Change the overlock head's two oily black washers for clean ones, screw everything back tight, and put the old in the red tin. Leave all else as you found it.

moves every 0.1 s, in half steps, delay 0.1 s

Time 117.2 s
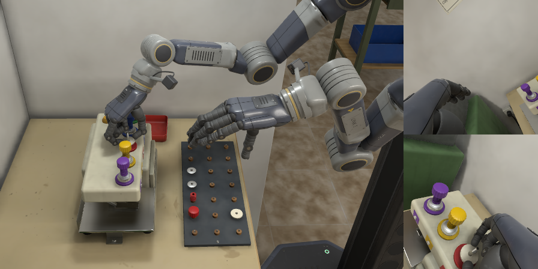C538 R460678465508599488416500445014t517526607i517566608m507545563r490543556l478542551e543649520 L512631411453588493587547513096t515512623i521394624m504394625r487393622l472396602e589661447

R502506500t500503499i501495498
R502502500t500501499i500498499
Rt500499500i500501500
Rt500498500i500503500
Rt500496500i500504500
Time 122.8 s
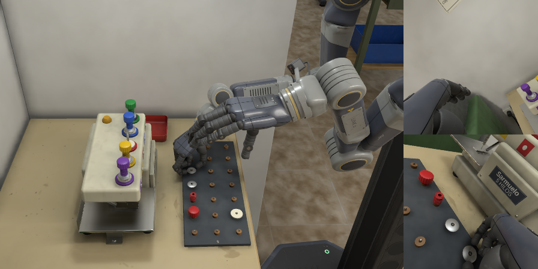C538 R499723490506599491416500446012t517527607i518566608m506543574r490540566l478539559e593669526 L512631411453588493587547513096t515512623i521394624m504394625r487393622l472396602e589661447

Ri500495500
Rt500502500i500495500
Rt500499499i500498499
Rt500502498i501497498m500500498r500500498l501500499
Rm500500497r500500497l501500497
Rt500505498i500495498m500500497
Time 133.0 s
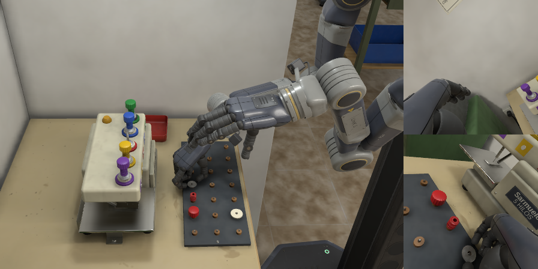C538 R500722476505600492416500446017t517524606i517570608m506544574r490540566l479539560e589669526 L512631411453588493587547513096t515512623i521394624m504394625r487393622l472396602e589661447

hold
Rt501504500i500495500
Rt501505500
Ri500494500
Ri500494500
Ri501494500
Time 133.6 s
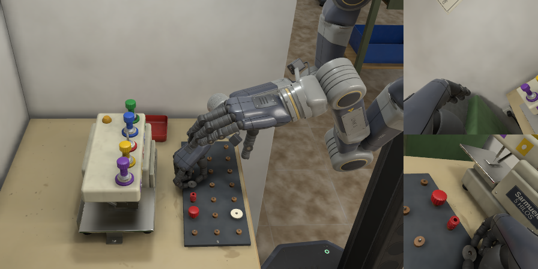C538 R500723476505600492416500446010t517529607i517565608m506544574r490540566l479539560e589669526 L512631411453588493587547513096t515512623i521394624m504394625r487393622l472396602e589661447

Rt500498499i501498499
Rt500501498i501497497m500500498r500500498l500500499
Rt500505497i500496496m500500497r500500497l501500497
Ri500496498m500500497
Rt501506498i501494498m500500497r500500497
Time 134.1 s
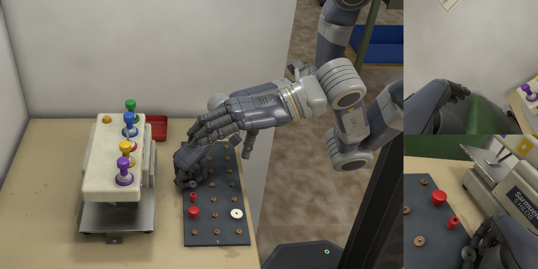C538 R500723476505600492416500446010t517528606i518563607m506544572r490540565l479539559e589669526 L512631411453588493587547513096t515512623i521394624m504394625r487393622l472396602e589661447

Rt500505498i501493498m500500497r500500497l501500497
Rm500500497
Rm500500497r500500497
Rm500500497r500500497l500500498
R502490500
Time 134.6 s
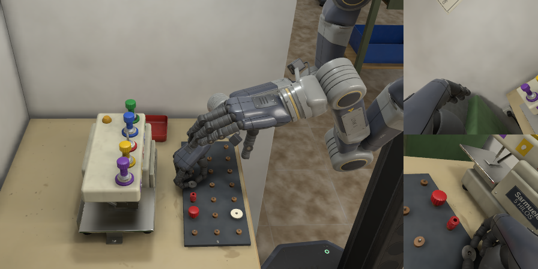C538 R500722476505600492416500446009t518529607i518563608m506544567r490540560l480539554e589669526 L512631411453588493587547513096t515512623i521394624m504394625r487393622l472396602e589661447

R502480500m500500497r500501497l500501498
R502472500
R500466500
R502456500m500501498r499501499l500501499
R502444500
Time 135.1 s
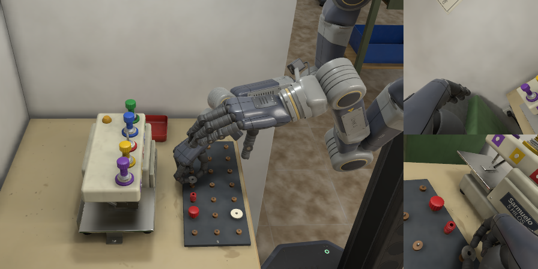C538 R500716476505600492416500446009t518529607i518563608m506544564r491541557l479540552e589669526 L512631411453588493587547513096t515512623i521394624m504394625r487393622l472396602e589661447

R502428500
R500414500r500501499l500501499
R500404500
R500398498
R496396498
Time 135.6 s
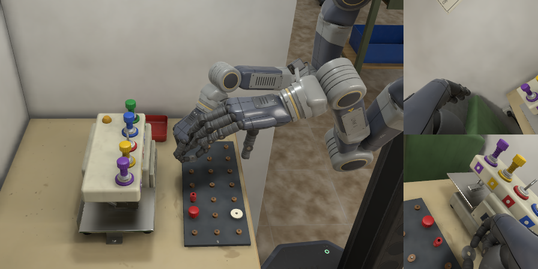C538 R500693476505600492416500446010t518529607i518563608m506545563r490542556l478542551e583668526 L512631411453588493587547513096t515512623i521394624m504394625r487393622l472396602e589661447

R488398497
R475402492e412474508
R463408489
R447428486
R432446481
